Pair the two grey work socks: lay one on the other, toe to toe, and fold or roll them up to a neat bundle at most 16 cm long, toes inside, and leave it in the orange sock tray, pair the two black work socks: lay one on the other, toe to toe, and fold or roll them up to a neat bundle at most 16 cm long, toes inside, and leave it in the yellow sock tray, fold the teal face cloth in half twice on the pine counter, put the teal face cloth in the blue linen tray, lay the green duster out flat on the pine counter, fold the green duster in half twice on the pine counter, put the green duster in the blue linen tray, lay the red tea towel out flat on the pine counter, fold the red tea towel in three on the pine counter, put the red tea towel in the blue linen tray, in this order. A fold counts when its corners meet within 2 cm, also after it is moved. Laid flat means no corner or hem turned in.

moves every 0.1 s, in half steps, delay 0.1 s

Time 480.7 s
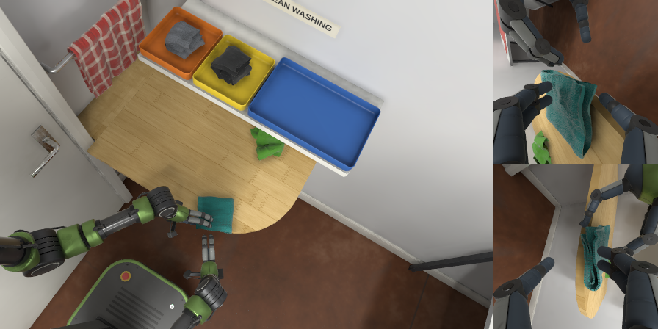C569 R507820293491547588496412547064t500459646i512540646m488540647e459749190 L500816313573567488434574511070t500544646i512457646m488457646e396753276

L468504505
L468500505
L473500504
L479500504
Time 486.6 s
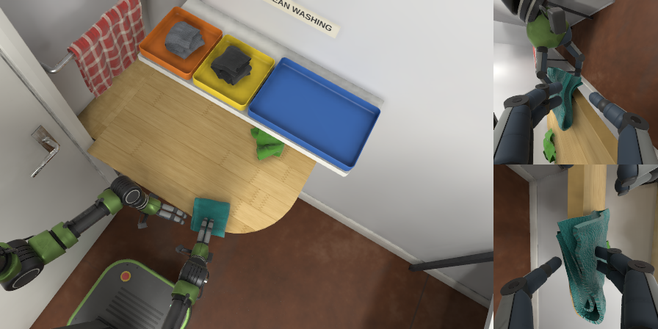C569 R506824311519535592507406534043t500472644i512532646m488533646e471751192 L480817316584547474455588514039t500529645i512472647m488472647e382754268

R500490500490500502500i500496500m500495500
R500490500487500503500t500503500i500495500m500495500
R500490500485500503500m500495500
R500490500485500503500t500504500i500496500m500495500
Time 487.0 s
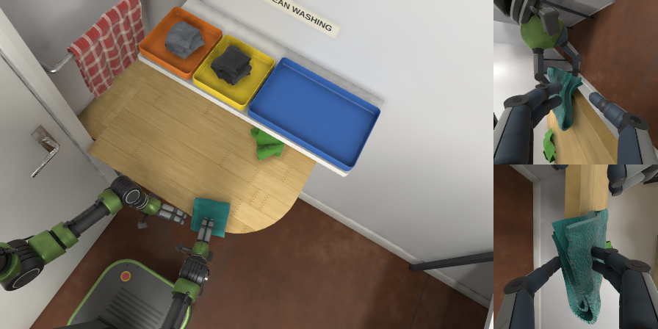C569 R506823311518540590508408539039t500473645i512529646m488529647e471751192 L480817316584547474455588514039t500529645i512472647m488472647e382754268

R500488500482500503500i500496500m500495500
R500488500479500504500t500504500i500495500m500495500
R498488499475500505500m500495500
R498486499475500505500i500495500m500495500
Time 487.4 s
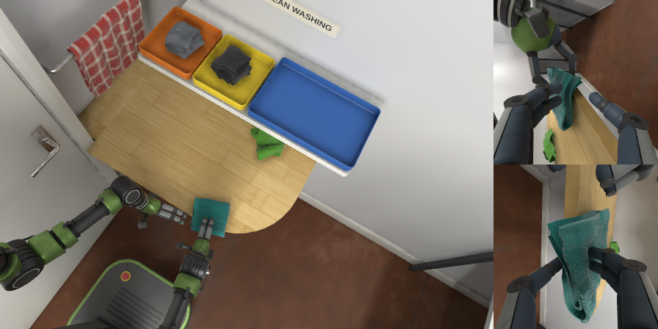C569 R506821311517550585510414549030t500477645i512525647m488525647e472752195 L480817316584547474455588514039t500529645i512472647m488472647e382754268

R498486496t500505499i500496499m500495499
R498486496492500501500t500516494i500488496m500487496
R498486493504500498500t500523490i500482494m500481493
R498484493515500497500t500516493i500486496m500486495
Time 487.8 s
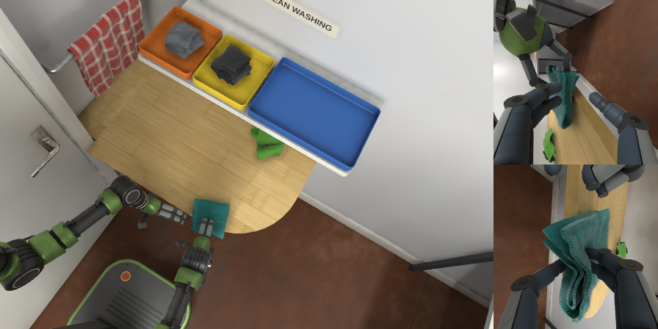C569 R506819311516556581511417555008t500490641i512516644m488515645e473752196 L480817316584547474455588514039t500529645i512472647m488472647e382754268

R498484490524500496500t500505499i500494499m500493498
R498486490527500496500t500501501i500497500m500497500
R499488492522500495500t500498502i500499500m500498500
Rt500498502i500499500m500499500
